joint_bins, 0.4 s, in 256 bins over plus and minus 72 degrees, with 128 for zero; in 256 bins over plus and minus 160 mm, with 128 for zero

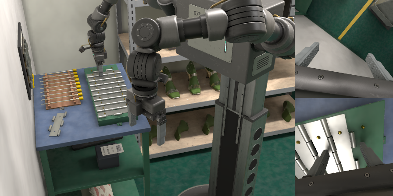R joints 54 94 -122 77 -23 14 -72, 132 -754 54, 0 0 -100, -44 -90 0, 72. L joints 121 14 -123 79 -72 34 151, 601 185 414, 0 0 -100, 0 100 0, 110. Torso joints 882. Base. Camera 1184 882 1105, -54 -64 -54, -75 66 -2

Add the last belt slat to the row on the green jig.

132 127 147 138 105 117 112 166 128 127 128 127 128 128 127 255 128 128 128 128
